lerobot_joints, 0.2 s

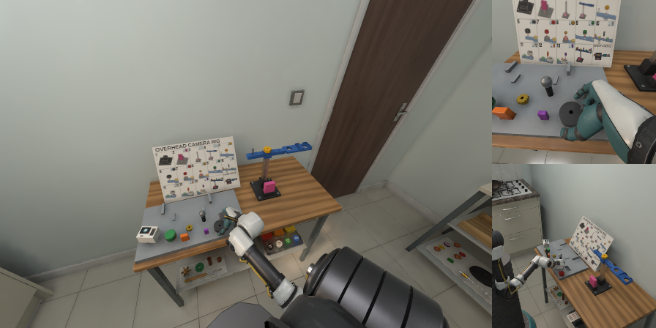R joints -9 11 113 6 -53 55, 453 -260 49, 35 45 -82, 79 -61 1, 47, tips 15 4 124, 15 89 126, 6 44 74, -10 40 66, -21 39 60. Torso joints 356. Base. Head -41 36. Camera 71 -61 710, 59 -53 -61, -66 -75 2
{"j1.pos": -8.7, "j2.pos": 11.5, "j3.pos": 112.8, "j4.pos": 6.4, "j5.pos": -52.6, "j6.pos": 55.2, "grip.pos": 49, "thumb_x.pos": 15.1, "thumb_y.pos": 4.0, "thumb_z.pos": 124.2, "index_x.pos": 14.9, "index_y.pos": 89.2, "index_z.pos": 125.6, "middle_x.pos": 6.4, "middle_y.pos": 43.5, "middle_z.pos": 73.8, "ring_x.pos": -9.8, "ring_y.pos": 40.1, "ring_z.pos": 65.7, "little_x.pos": -21.3, "little_y.pos": 38.8, "little_z.pos": 59.6, "t1.pos": 355.5, "forward.pos": 0.0, "left.pos": 0.0, "turn_left.pos": 0.0, "pan.pos": -41.1, "tilt.pos": 36.0}

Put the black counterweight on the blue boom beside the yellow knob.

{"j1.pos": -8.8, "j2.pos": 10.9, "j3.pos": 111.2, "j4.pos": 6.2, "j5.pos": -51.0, "j6.pos": 54.8, "grip.pos": 49, "thumb_x.pos": 15.3, "thumb_y.pos": 4.3, "thumb_z.pos": 124.1, "index_x.pos": 15.0, "index_y.pos": 88.7, "index_z.pos": 125.4, "middle_x.pos": 6.4, "middle_y.pos": 43.5, "middle_z.pos": 73.1, "ring_x.pos": -9.8, "ring_y.pos": 40.1, "ring_z.pos": 65.8, "little_x.pos": -20.8, "little_y.pos": 38.8, "little_z.pos": 58.9, "t1.pos": 355.5, "forward.pos": 0.0, "left.pos": 0.0, "turn_left.pos": 0.0, "pan.pos": -41.0, "tilt.pos": 36.1}
